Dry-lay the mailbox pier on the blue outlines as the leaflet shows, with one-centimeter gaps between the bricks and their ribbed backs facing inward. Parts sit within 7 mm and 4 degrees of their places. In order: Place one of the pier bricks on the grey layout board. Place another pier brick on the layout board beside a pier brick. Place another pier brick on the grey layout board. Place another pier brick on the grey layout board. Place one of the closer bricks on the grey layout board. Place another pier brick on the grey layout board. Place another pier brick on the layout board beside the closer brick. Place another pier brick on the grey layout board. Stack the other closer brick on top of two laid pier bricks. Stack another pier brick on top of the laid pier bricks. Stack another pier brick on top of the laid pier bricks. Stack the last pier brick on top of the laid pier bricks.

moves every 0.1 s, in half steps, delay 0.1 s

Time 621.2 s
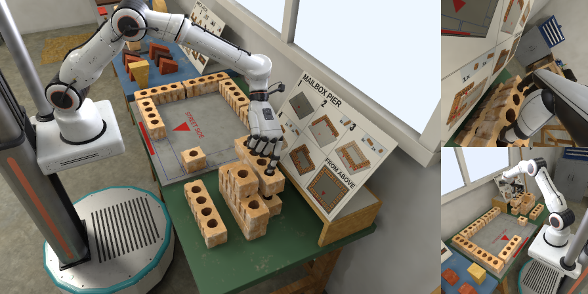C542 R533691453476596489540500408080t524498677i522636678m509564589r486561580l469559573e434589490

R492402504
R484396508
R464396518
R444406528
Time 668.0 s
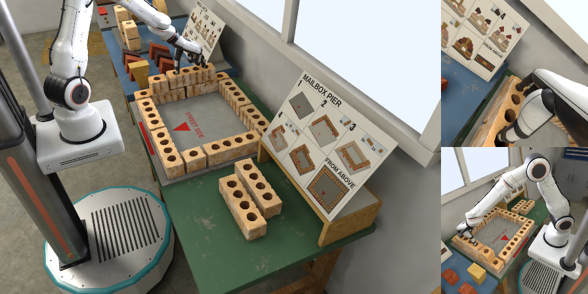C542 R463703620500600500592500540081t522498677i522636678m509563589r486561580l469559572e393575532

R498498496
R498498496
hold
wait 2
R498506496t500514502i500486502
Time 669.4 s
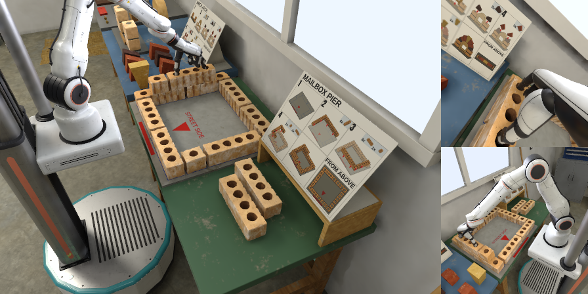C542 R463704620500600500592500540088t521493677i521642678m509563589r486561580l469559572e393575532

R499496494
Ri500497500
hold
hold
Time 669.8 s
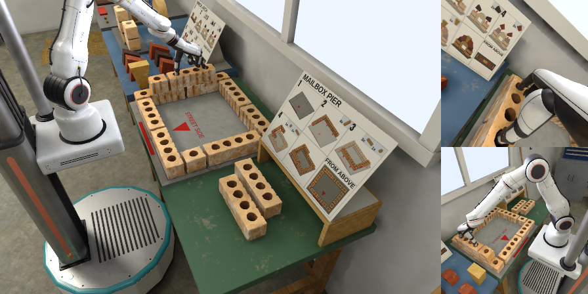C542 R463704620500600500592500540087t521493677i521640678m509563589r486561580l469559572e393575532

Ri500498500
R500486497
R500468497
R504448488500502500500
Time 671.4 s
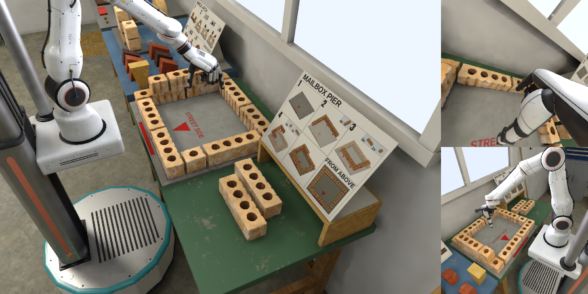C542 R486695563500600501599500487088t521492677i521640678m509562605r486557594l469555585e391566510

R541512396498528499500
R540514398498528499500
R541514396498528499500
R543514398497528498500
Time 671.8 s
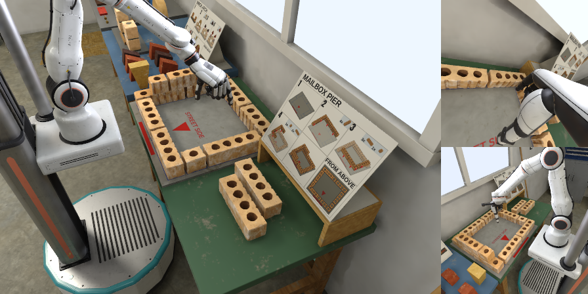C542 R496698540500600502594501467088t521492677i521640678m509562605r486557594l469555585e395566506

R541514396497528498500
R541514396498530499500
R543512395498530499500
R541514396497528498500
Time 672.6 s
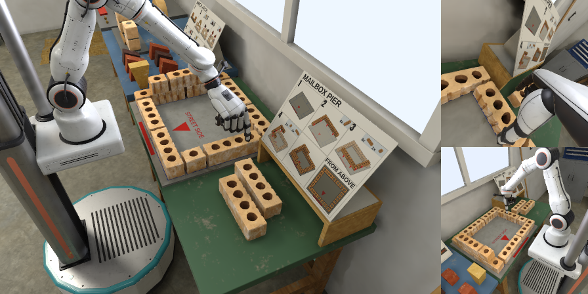C542 R514704496500600501572501430088t521492677i521640678m509562605r486557594l469555585e410572499

R543514395498528499500
R543514398496528499500
R542514399496528499500
R540514402497528498500
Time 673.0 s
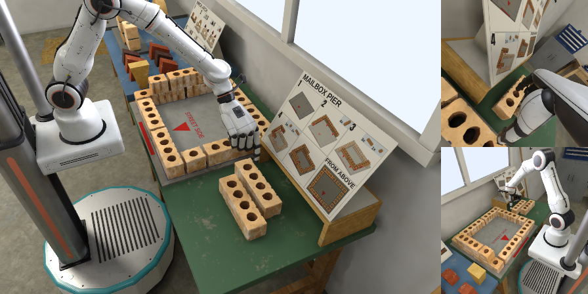C542 R523708473499600501556501417088t521492677i521640678m509562605r486557594l469555585e421578494

R538516408497526498500
R531516421497522498500
R526514435497518498500
R518512451497514498500
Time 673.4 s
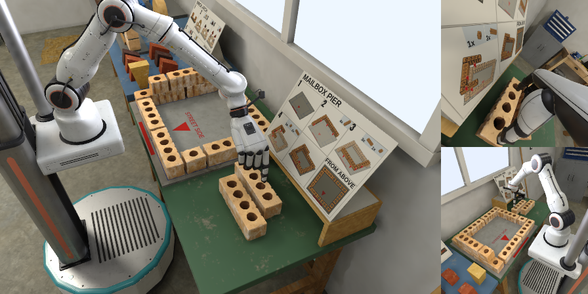C542 R530711456500600501541501409088t521492677i521640678m509562605r486557594l469555585e429585488

R514512468498508499500
R509510482498504499500
R503506490
R500502497498502499500
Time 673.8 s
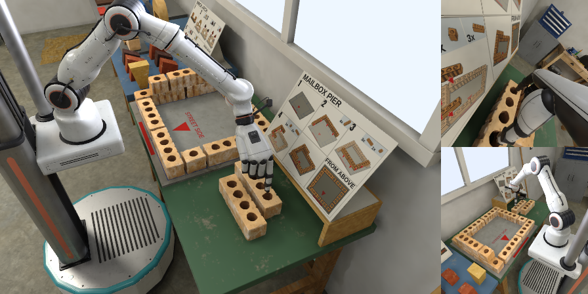C542 R532714451500600500537500407088t521492677i521640678m509562605r486557594l469555585e432588486

hold
hold
hold
R498498499
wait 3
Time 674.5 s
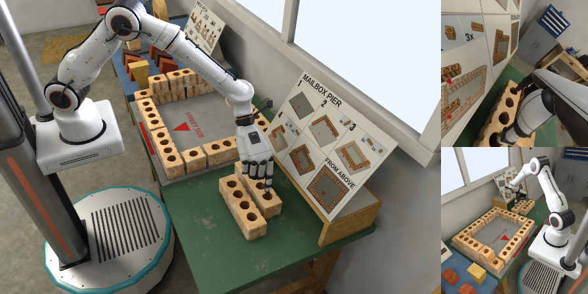C542 R533714450500600500536500407088t521492677i521640678m509562605r486557594l469555585e433588486

hold
hold
R498498503
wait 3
R499516502501498498500t500505500i500495500
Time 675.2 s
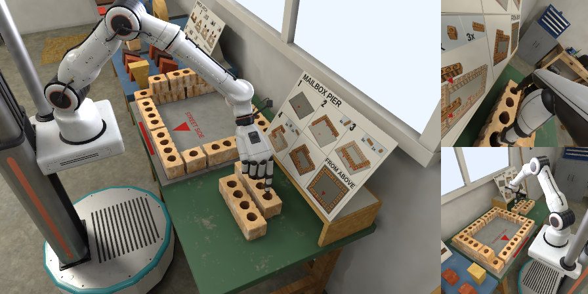C542 R532714451500600500536500407088t521492677i521640678m509562605r486557594l469555585e433588486

R499532502501494498500
R500534500t500504500i500496500
R500524500
R497516500t500506501i500494501m500500498r500500498l501501498
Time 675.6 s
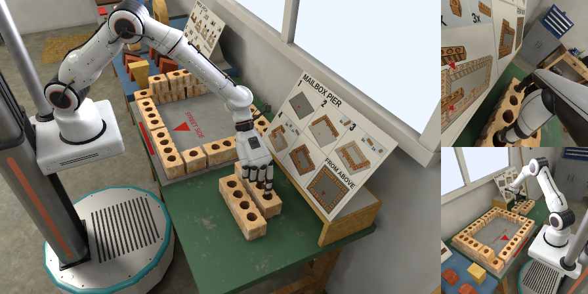C542 R533720451501600500539500408081t522497677i521637678m509562605r486557594l469555585e435591486

R496516502m500500496r500500496l501501497
R496518502t500507501i501491502m500500495r500500496l501501496
R497516500t500508501i501490502m500500495r500500496l500500496
R497510500t500509501i500488502m500500496r500500496l500500497
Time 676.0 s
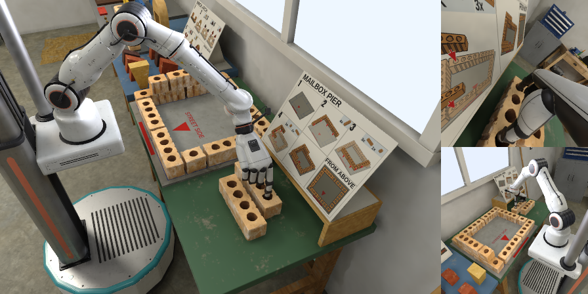C542 R533723451501600500539500408081t521497677i521637678m509562599r486557589l470556580e436592486

Rt500510501i500487501m500500496r500501496l500501497
Rt501512501m500501496l500501497
Rt501513502i501486502m500501497r499501497
Rt501514501i501485502m500501497r499501497l500501498
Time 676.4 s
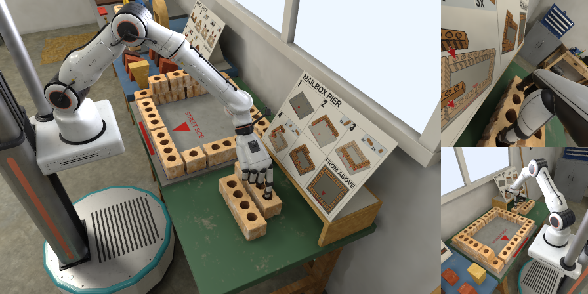C542 R533723451501600500539500408081t521497677i521637678m509563594r486558585l470557576e436593486

Rt501515501i501484502m500500499r499502498
Rt501516501i501483502r500501500
Rt501517502i501481502
Rt501518502i501480502
Rt501519502i501479502r500501500
hold
Rt501521502i501477502r500501499
Rt501522502i501476502m500500499
Rt501523501i501475502r500500498l501500499
Rt501524501i501474502m500501498
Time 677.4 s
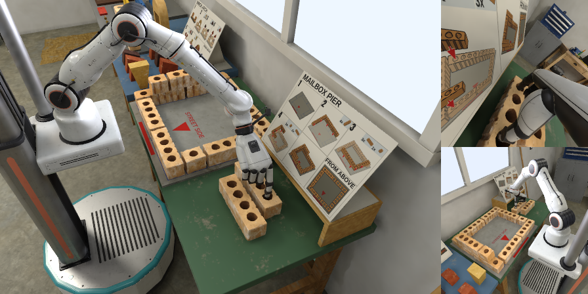C542 R533723451501600500539500408080t521498677i521636678m509563592r486560582l470558574e436593486

Rt501525501i501473502l500501499
Rt501526502i501472502r499501498l500501499
Rt502527502i502471502m500500499
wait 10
R496502502t501514501i500485502m500500499
Rt501500500i500499500m500499500
R497500500t500499500i500501500m500500501
R497496500t500498500i500501500
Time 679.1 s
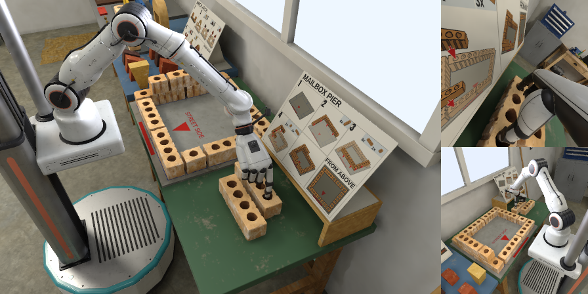C542 R533724451501600500539500408083t522496677i521638677m509563590r485561580l469559573e436592486

R497492500t500498500i500501500m500501500
R497486500t500498500i500501500
R497478500t500498500i500503500
R497474500
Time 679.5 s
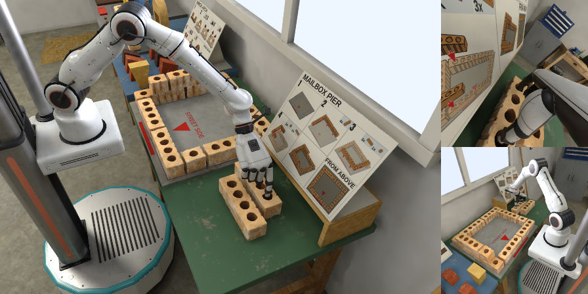C542 R533721451501600500539500408088t522493677i521641677m509564590r485561580l469559573e435591486

R497474500t500499500m500498505r500499502l500499502
R498478499t500499500i500499501m500499508r501495505l501497507
R500486500m500500509r500498508l500499505
Rm500500508r500500506l500499502
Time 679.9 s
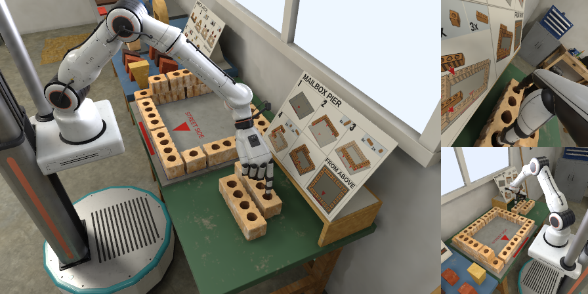C542 R533717451501600500539500408089t521492677i521642678m509563598r486557586l469557579e433589486

Rm500499506r500499504l500500502
Rm500499504r500500503
R497496500r500500503l501500502
R497490500r500500503l501500502
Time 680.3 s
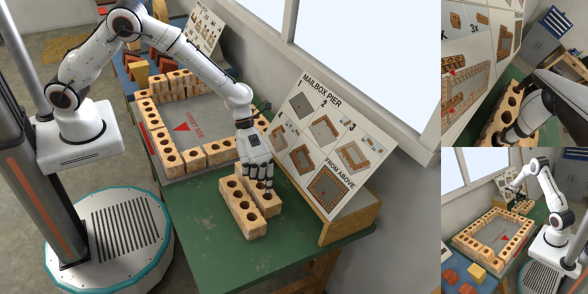C542 R533717451501600500539500408088t521492677i521641678m509562605r486557591l469557581e433589486

R496484502498500499500r500500503l501500502
R496486502l500500502
R497490500l500499502
hold
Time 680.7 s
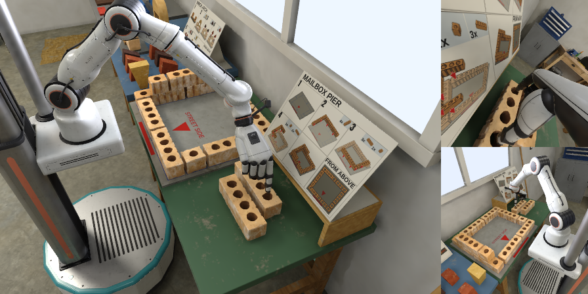C542 R533714451501600500539499408088t521492677i521641678m509562605r486557594l469556583e432588486

Rl501499501
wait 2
R497514500499500502500t500505500i500495500
R497530500
R500532500t500505500
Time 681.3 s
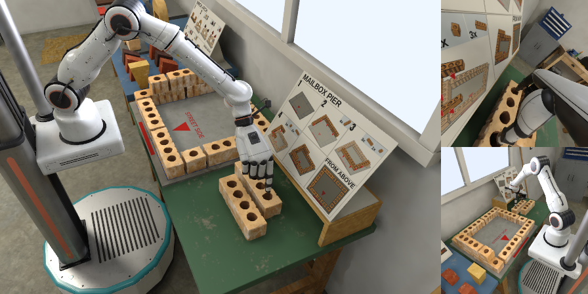C542 R532717451500600499539499408083t522495677i521637679m509562605r486557594l470555584e434590486

R498522499t499500500
R497516500500500500500t500505501i500496501m500500499r500500499
R497516500t500507501i500493501m500500497r500500496l500501497
R499516502i500491501m500500496
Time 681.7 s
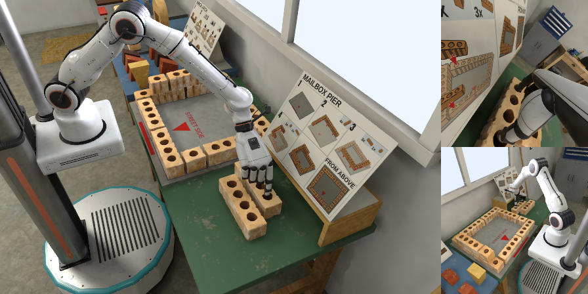C542 R533722451500600499539499408081t521497677i521638678m509562604r486557594l470555584e436592486

R497512500t501508501i501490502m500500495r500500496l501501496
Rt501510501i501490502m500500496r500501496l501501497
R497506500t501511501i501489502m500500496r500501496l500501497
Rt500512501i500487502m500501496r500501497l500501497
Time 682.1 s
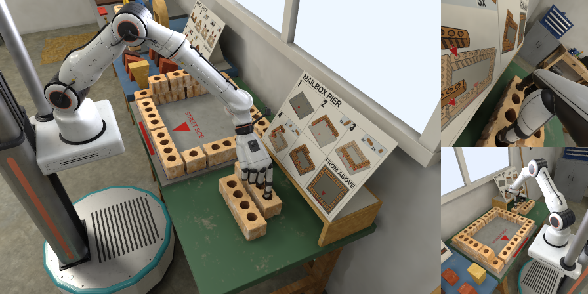C542 R533723451500600499539499408081t521498677i521638678m509562598r486558588l470557579e436593486

Ri501486502r500501497
Rt501514501i501485502m500500497r500501497l500500498
Ri501484502m500500499
Rt501516502i501484502
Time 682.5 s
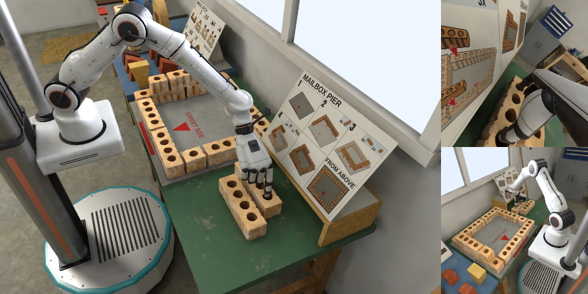C542 R533723451500600499538499408081t521498677i521637678m509563594r486559584l469558576e437593486

Rt501517502i501483502l501500500
Rt502519502i501482502
Ri501481502m500500499r499501499
Rt502521501i501480502l500500499
Ri501479502m500500499
Rt502523501i501478502m500500499r500501499
Rt501524502i501476503m500500498r500501499l501501499
hold
Rt501526501i501474502m500501498r500501498
hold
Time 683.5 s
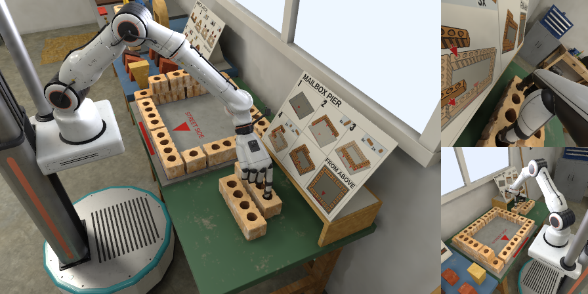C542 R533723451500600499539499408080t521498677i521636678m509563591r486561581l470559574e436593486

Rt502528501i501472502l500500499
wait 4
R496498502i502472502m500500499r500501498l500501499
R496494502
R497488500
R499480502
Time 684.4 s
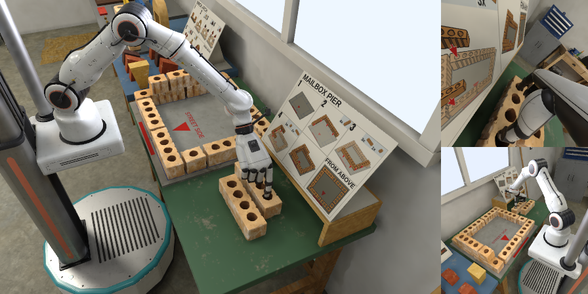C542 R533723451500600499539499408080t522498677i522636678m509564590r486561579l468560572e436592486

R499466502
R499452502
R500438503
R495434506
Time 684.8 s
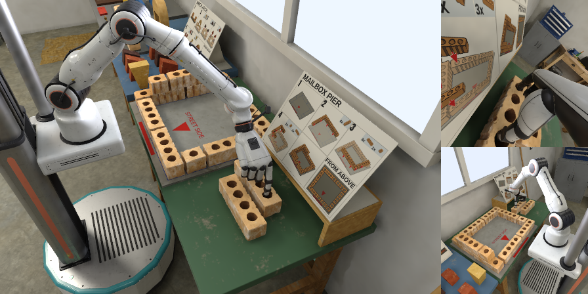C542 R532718451500600499539499408080t522498677i522636678m509564589r486561579l468560572e433589486

R489418512
R480414520
R467420531
R456428542
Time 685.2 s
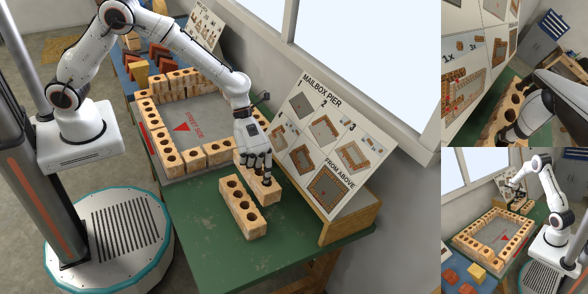C542 R529704454500600499539499408080t523498677i522636678m509564589r486561579l468560572e424581489

R445434554
R435440564502500501500
R427450573
R424458576
